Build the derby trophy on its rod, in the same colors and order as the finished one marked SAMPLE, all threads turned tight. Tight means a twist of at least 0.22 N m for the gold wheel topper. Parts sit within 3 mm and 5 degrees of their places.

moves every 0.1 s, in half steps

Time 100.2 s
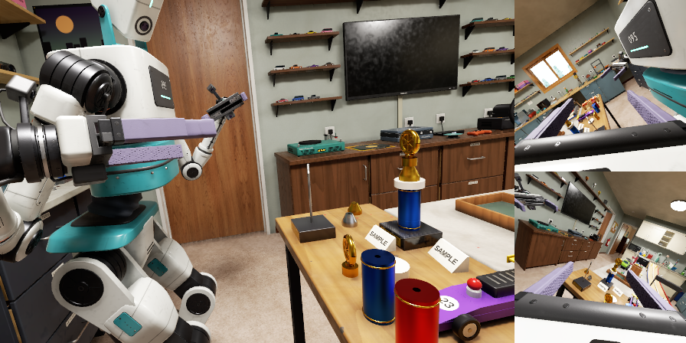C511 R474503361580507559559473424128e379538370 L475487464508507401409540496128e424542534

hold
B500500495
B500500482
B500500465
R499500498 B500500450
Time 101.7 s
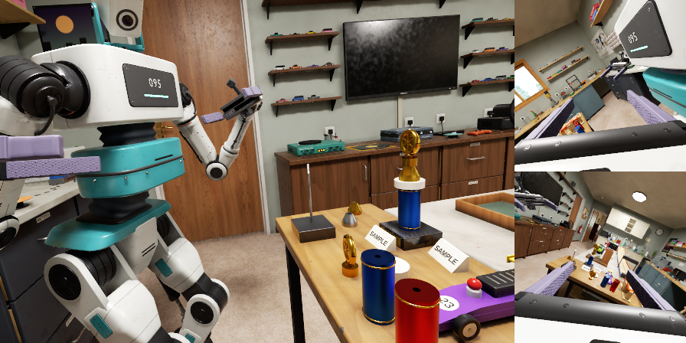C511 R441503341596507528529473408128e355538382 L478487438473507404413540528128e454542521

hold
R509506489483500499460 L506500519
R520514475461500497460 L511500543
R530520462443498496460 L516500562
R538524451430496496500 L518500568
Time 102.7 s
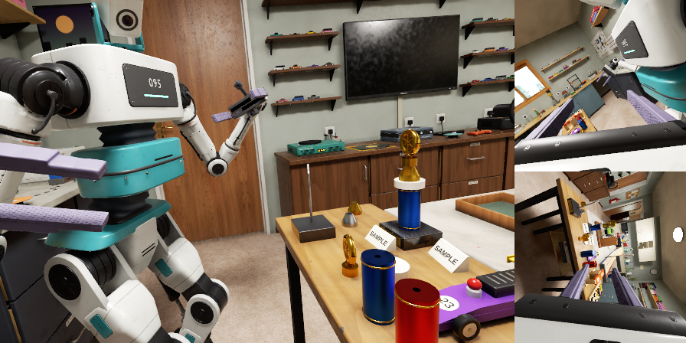C511 R458514320594529519532407481055e366541362 L483487454473507404413540527128e453540528

R550526458423484502500
R553524461426482503500
R557522466426480503500
R560520470426478505500
R565520474428476505500
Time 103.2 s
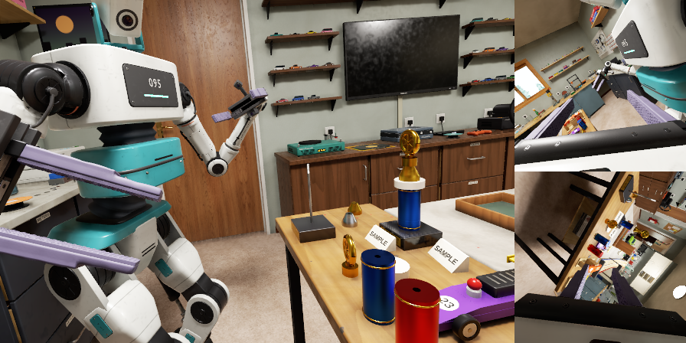C511 R473520311589544512532421551055e373538347 L483487454473507404413540528128e453540528

R568520477429474507500
R571520481429472509500
R571518485429470509500
R568518490432468510500
R566516497434464511500
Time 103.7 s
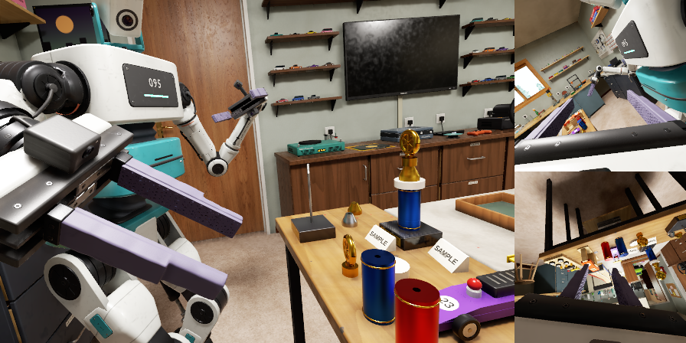C511 R491525306583556504518467593055e379529331 L483487454473507404413540528128e453540528

R566516503434462511500
R566516510435462513500
R563516515438460515500e547456455
R558516520440458516500e554458463
R557516525442456515500e560462470
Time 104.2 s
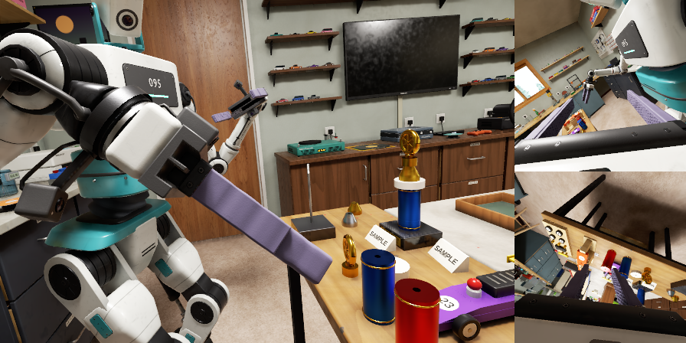C511 R509530309572569495476531592055e391516318 L483487454473507404413540528128e453540528

R555516530443454517500e567470480
R552516533443452519500e574478490
R546514534446450520500e575484499
R542514535448450522500
R536516537451448523500
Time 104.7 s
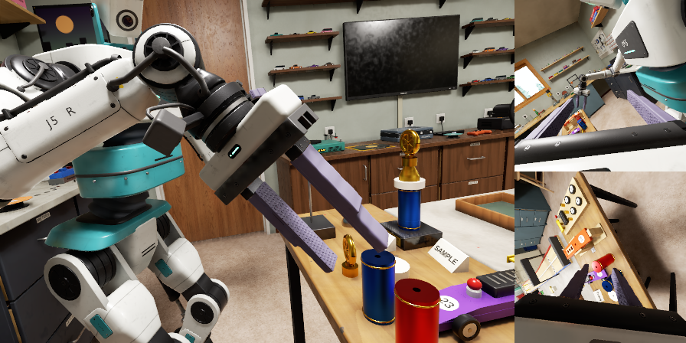C511 R521534316562578488437558551055e411510315 L483487454473507404413540528128e453540528

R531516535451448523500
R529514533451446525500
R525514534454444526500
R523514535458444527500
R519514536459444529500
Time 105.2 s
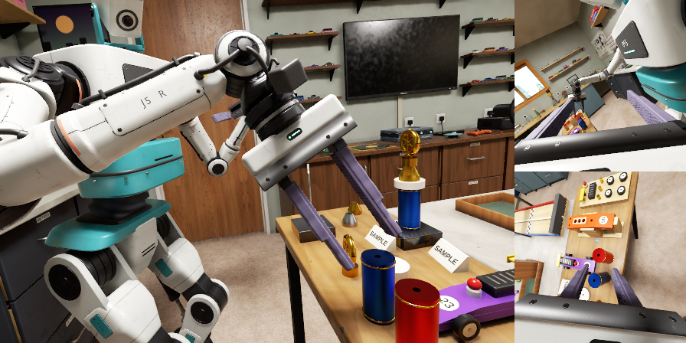C511 R529538325549585481413547486055e428505318 L483487454473507404413540528128e453540528

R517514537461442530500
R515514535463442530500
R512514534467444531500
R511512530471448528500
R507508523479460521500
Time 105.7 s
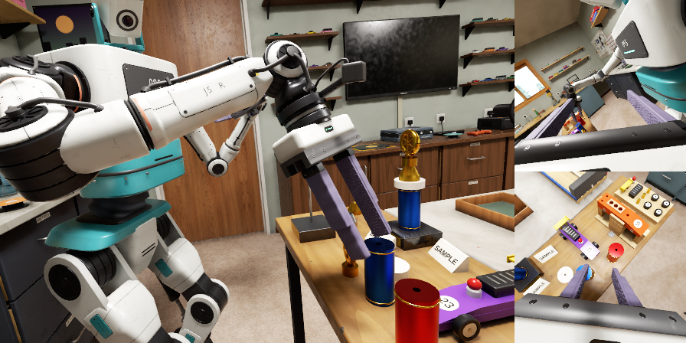C511 R533542334535590474428509432055e442500324 L483487454473507404413540528128e453540528

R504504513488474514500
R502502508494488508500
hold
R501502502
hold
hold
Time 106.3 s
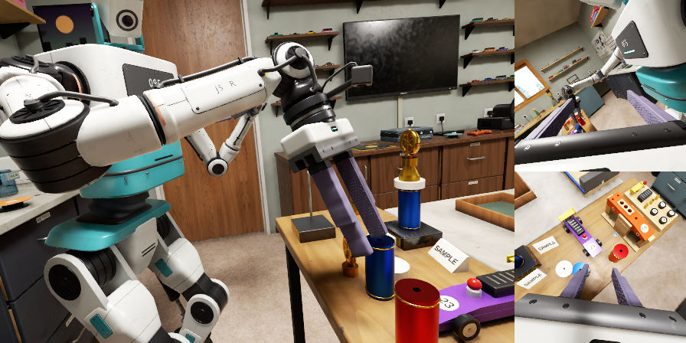C511 R534542337532591473436499423055e445498326 L483487454473507404413540528128e453540528

hold
hold
R502500508500492500500
R507500517502484499500
R512500528502478499500
R517500535500472500500
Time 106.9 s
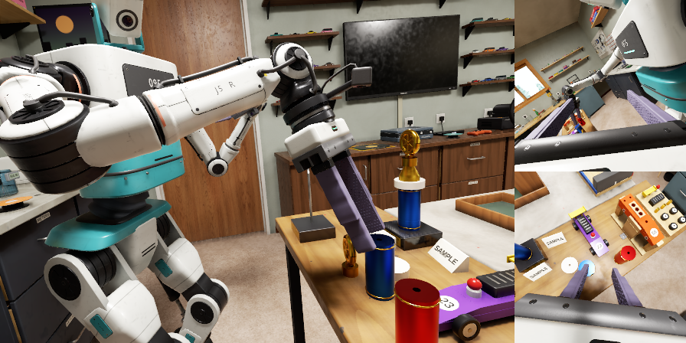C511 R536542341535591478447500416055e445498326 L483487454473507404413540528128e453540528

R517500537500470500500
R514500531500474500500
R511498524501482498500
R506498515501488498500
R502500506500494500500
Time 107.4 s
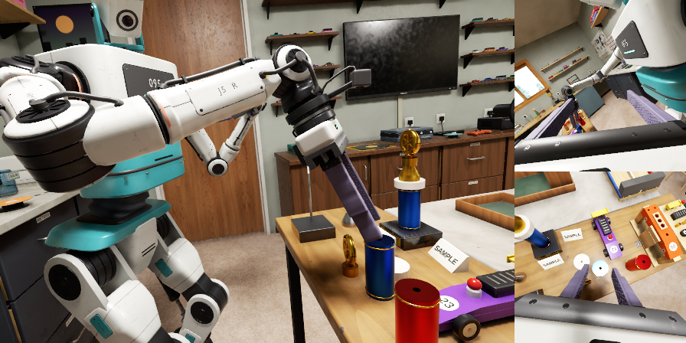C511 R539542347540590485463501407055e446498327 L483487454473507404413540528128e453540528

R501502502
hold
hold
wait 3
R503514497
R507532496
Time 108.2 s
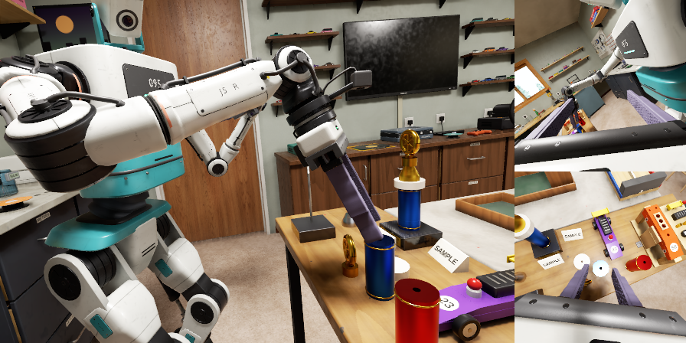C511 R539543347540591485463500407055e446499327 L483487454473507404413540528128e453540528

R511546495
R513546496
R511540497
R507530496
R505522496
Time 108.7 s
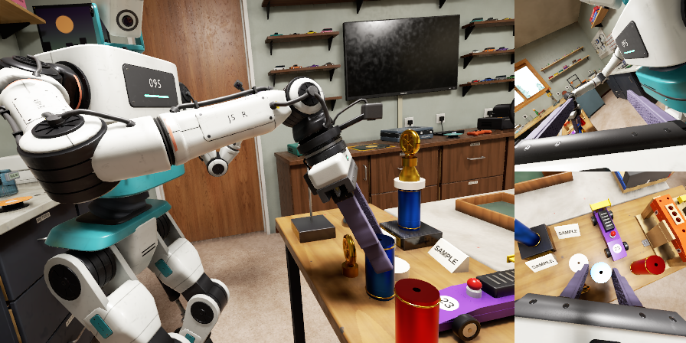C511 R542555346539591485463500407055e446502329 L483487454473507404413540528128e453540528

R504518499
R502510499
hold
R500500500
R500500500500500500473
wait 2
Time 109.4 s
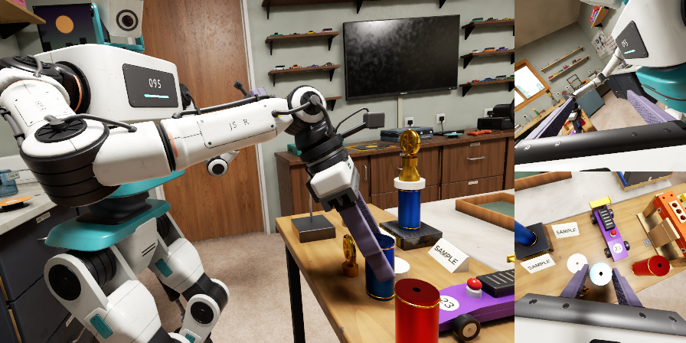C511 R543557346539591485463500407055e446503330 L483487454473507404413540528128e453540528

hold
hold
hold
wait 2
R500476500
R500448500
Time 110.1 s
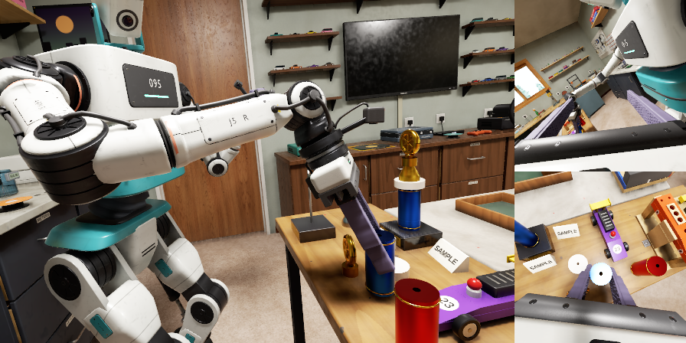C511 R543555346539591485463500407041e446503330 L483487454473507404413540528128e453540528

R499420502
R496406507
R488404522500498500500
R479414542500492500500
R469434564500484500500
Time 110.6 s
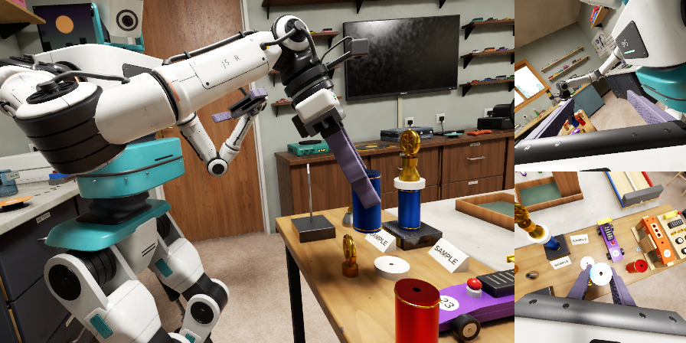C511 R539530353541590486467500405041e449494328 L483487454473507404413540528128e453540528

R461452580501476502500
R457464588501474502500
R456468590500474500500
R455470593500474500500
R455470593501476502500
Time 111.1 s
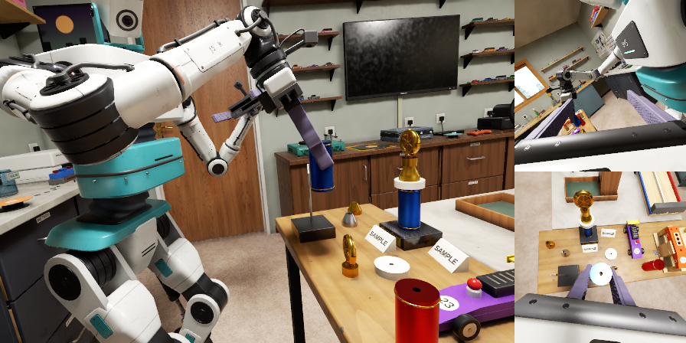C511 R528520377543590496491500400041e452492330 L483487454473507404413540528128e453540528

R455470593501476502500e522474516
R455470593502476501500e519456509
R455472587502476501500e520456513
R460474577501480502500e523470522
R472480559500486500500e518472518
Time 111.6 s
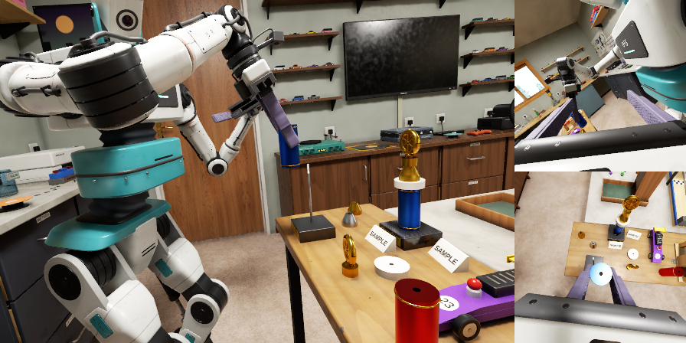C511 R517512401542591505511500401041e458483335 L483487454473507404413540528128e453540528

R482488539500490500500e507472504
R491494517e501482498
R497498505501498502500
hold
hold
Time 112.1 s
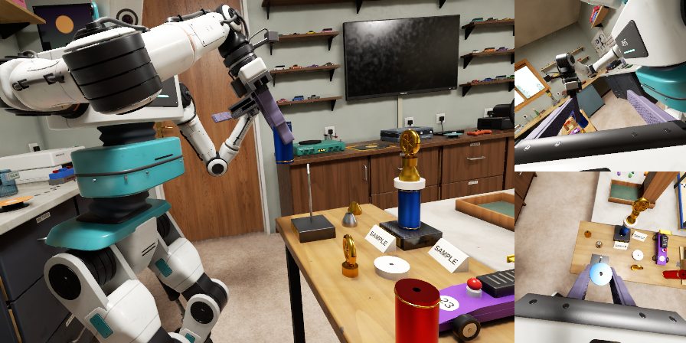C511 R515511404542591506515500401041e459479336 L483487454473507404413540528128e453539528

R500500500
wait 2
R522502504
R545502505
R555502509
R552502507
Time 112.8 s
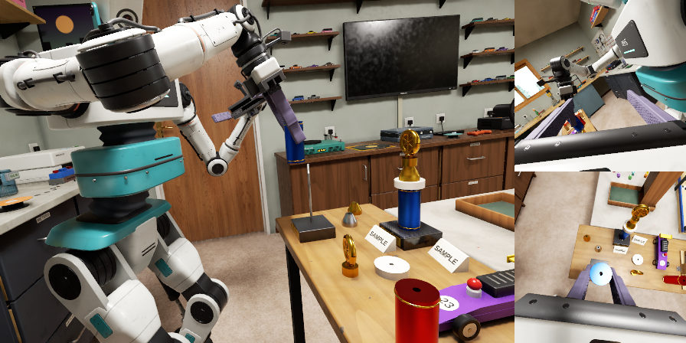C511 R523512405541591506515500401041e462478339 L483487454473507404413540528128e453539528

R537504506501500498500
R520508503
R506514500
R500520500
R498532501
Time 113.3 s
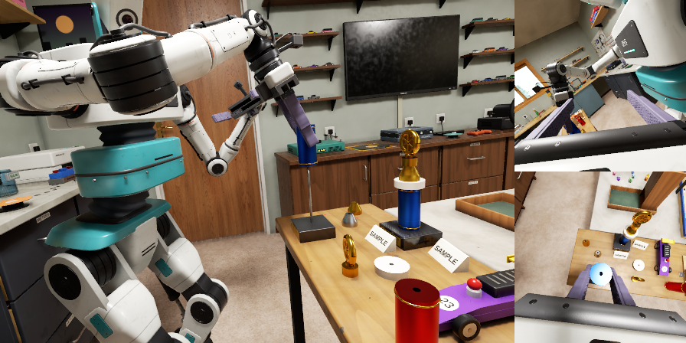C511 R528515406542591507515501401041e463480341 L483487454473507404413540528128e453539528

R500548500
R500568500
R499584498
R500592500
R500590500
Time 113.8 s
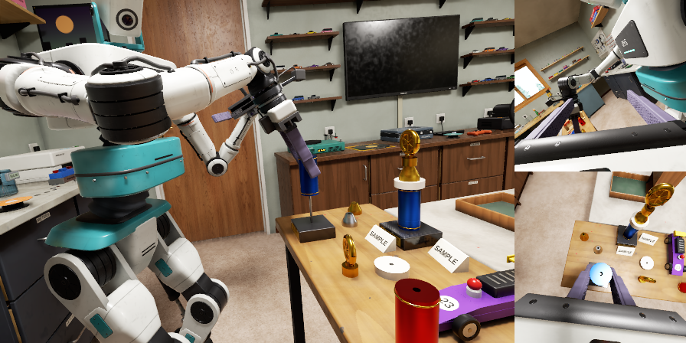C511 R528534406542591507515501401041e460490340 L483487454473507404413540528128e453539528

R500578500
R500564500
R498544501
R498526501500500500517
R500512500
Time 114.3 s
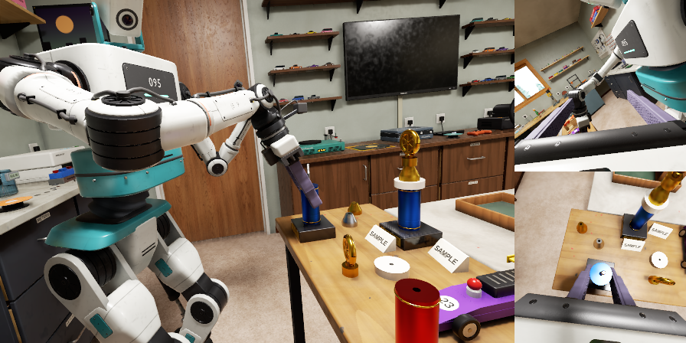C511 R528550406542591507515501401041e457497340 L483487454473507404413540528128e453539528

hold
R500502500
hold
hold
hold
hold
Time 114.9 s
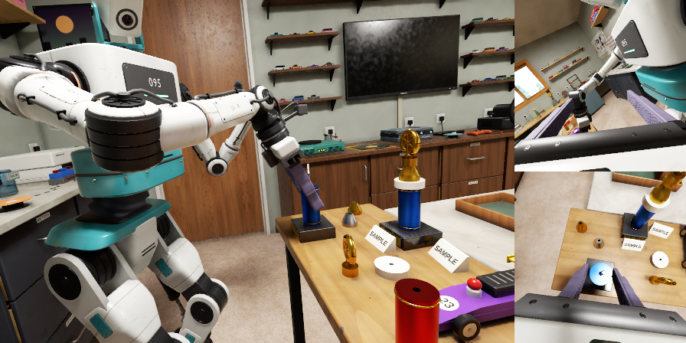C511 R528550406542591507515501401058e457497340 L483487454473507404413540528128e453539528

R478494496
R455486490
R441472476
R439458458500502500511
R459444441500506500500
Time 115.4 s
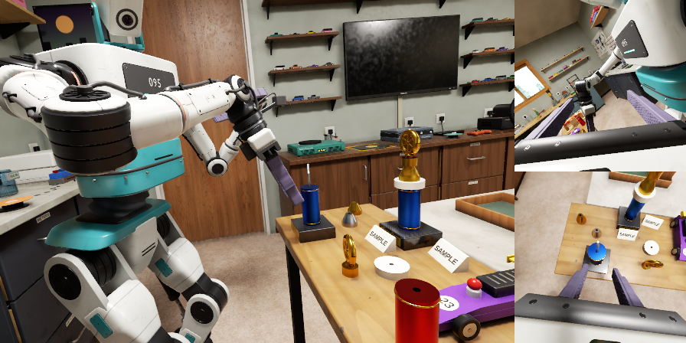C511 R516544401543590507514501401058e452496331 L483487454473507404413540528128e453539528

R483438430500510500500
R510440422498512501500
R532450419498512501500
R552470424500512500500
R569488429499512498500
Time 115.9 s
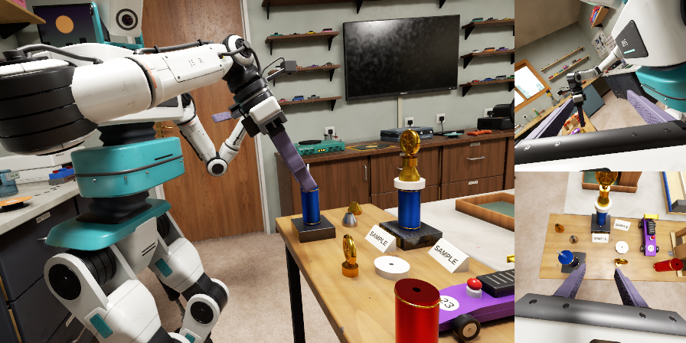C511 R522531378543590502503500400069e445488322 L483487454473507404413540527128e453539528

R580502439499512498500
R585514448499510498500
R585526450499512496500
R580538453499512496500
R568558463499512496500
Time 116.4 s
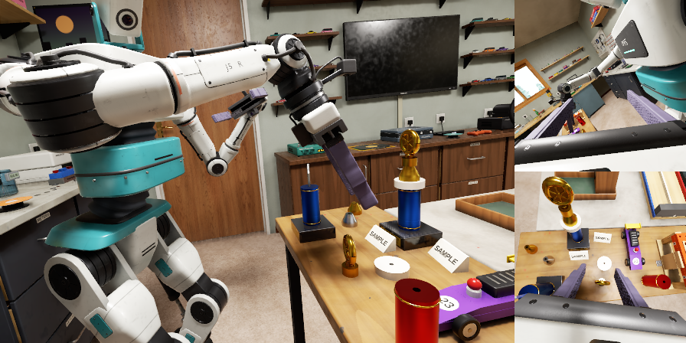C511 R542536365544590497493500400069e450488327 L483487454473507404413540527128e453539528

R554574471498512494500
R532584482499510496500
R514582492501508496500
R504562499501506496500
R501540502499504498500
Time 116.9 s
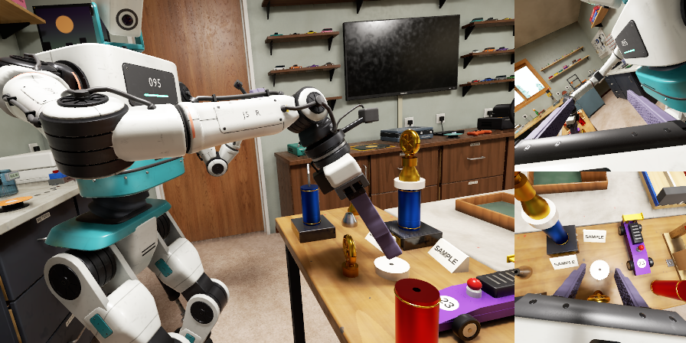C511 R550555360546588493484501401069e451497332 L483487454473507404413540528128e453539528

R501520502
hold
hold
hold
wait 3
R506514498
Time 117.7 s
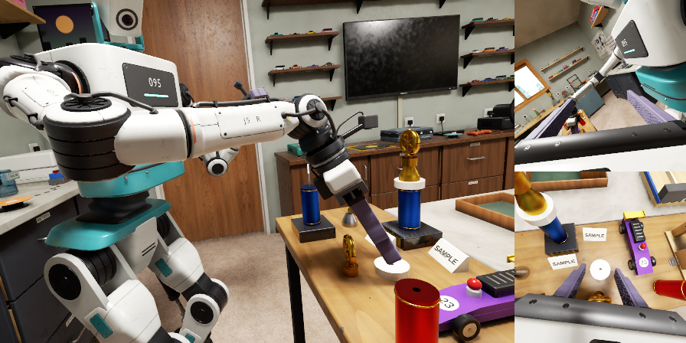C511 R550558360546588493483500401069e451498332 L483487454473507404413540528128e453539528

R511530497
R514534498
R512528498
R508524500
R506520498
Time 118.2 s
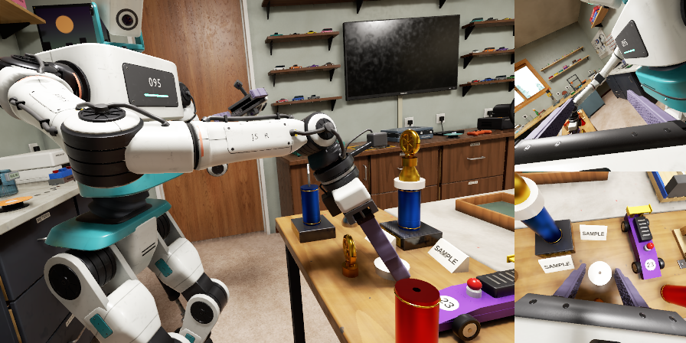C511 R553566359546588493483500401069e453500335 L483487454473507404413540528128e453539528

R504510499
hold
R500500500
R500500500500500500474
hold
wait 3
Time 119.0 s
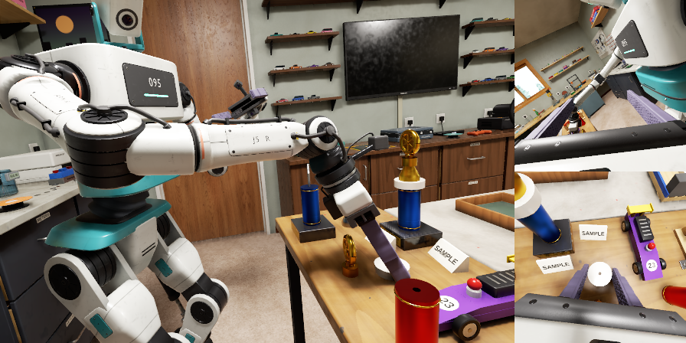C511 R553567359546588493483500401056e453501336 L483487454473507404413540528128e453539528

hold
hold
hold
R500478500
R499452502
R497424509
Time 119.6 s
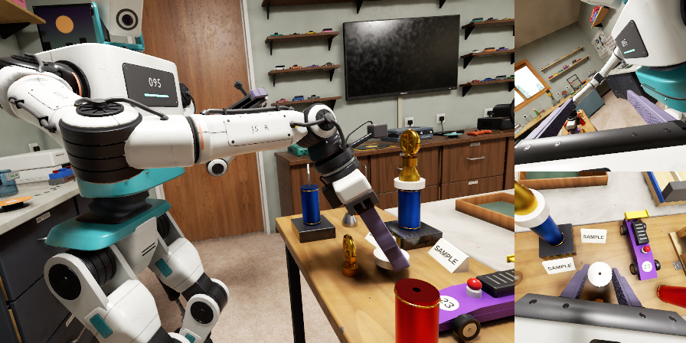C511 R553560360546588493484500401055e453499335 L483487454473507404413540528128e453539528

R491408517
R486404529500496500500
R479412542500490500500
R472418552500488500500
R465422558500490500500
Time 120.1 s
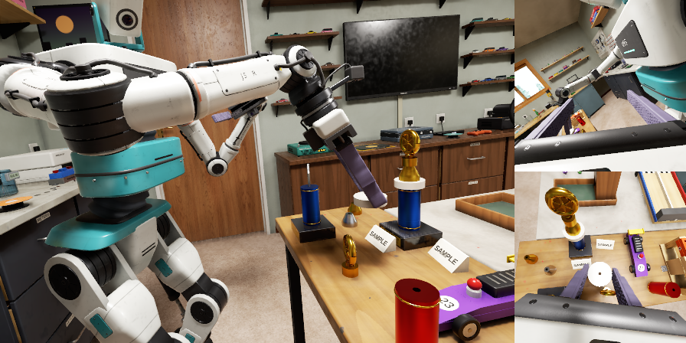C511 R548536370547588496490500400055e454490332 L483487454473507404413540528128e453539528

R460428560500490500500
R454436564501488502500
R447444566501488502500
R441452568501486502500e507478502
R433468568500484500500e504482501
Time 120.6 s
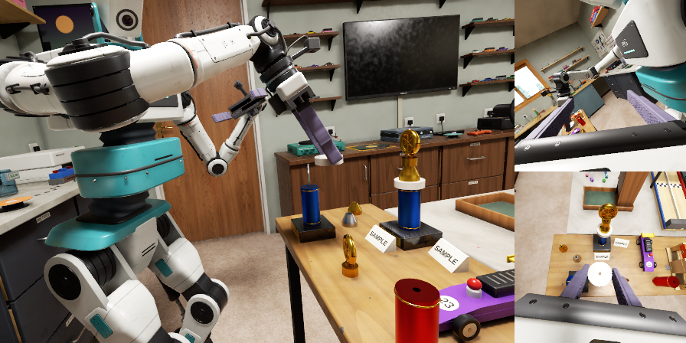C511 R534520388548588501502500400055e456484332 L483487454473507404413540528128e453540528

R428484567500484500500
R430500565501486502500
R437510556501486502500
R454514541501488502500
R470512526
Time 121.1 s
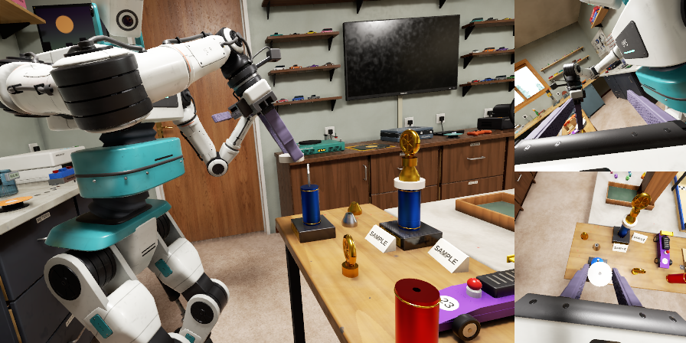C511 R518521403547588507514500401055e457484333 L483487454473507404413540528128e453540528

R485506513501498502500
R495502506500498500500
hold
hold
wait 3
R521500502
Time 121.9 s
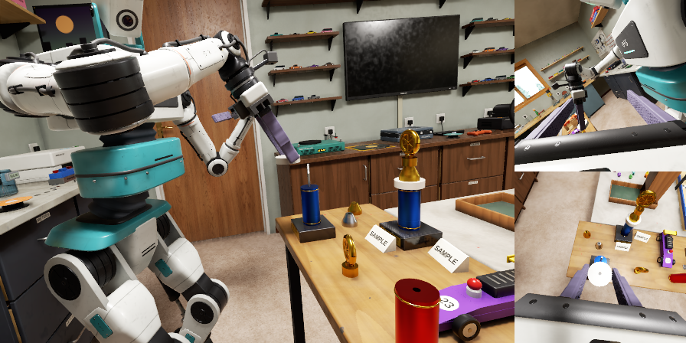C511 R517521404546588507515500401055e457485334 L483487454473507404413540528128e453540528

R541500504
R548500507
R543502506
R531504505
R515508502
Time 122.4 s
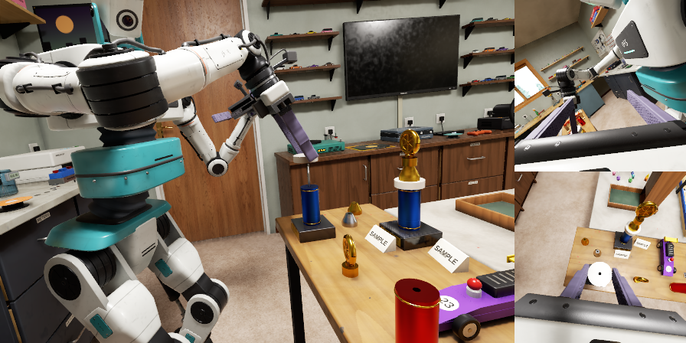C511 R527522405546588507515500401055e460484338 L483487454473507404413540528128e453540528

R504512501
R500518500
R500528500
R500538500
R500546500
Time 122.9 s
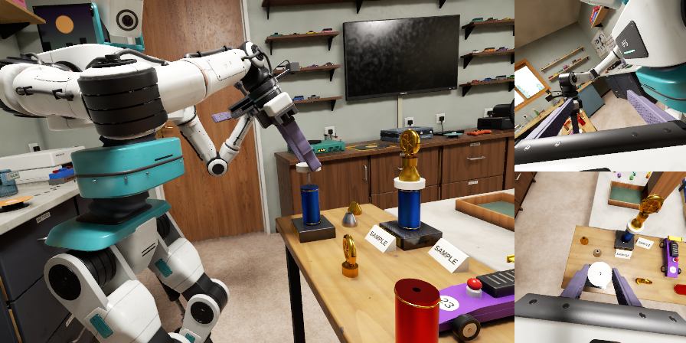C511 R528529406546588507515500401055e460487338 L483487454473507404413540528128e453540528

R498550501
R500538500
R500524500500500500515
R500510500
hold
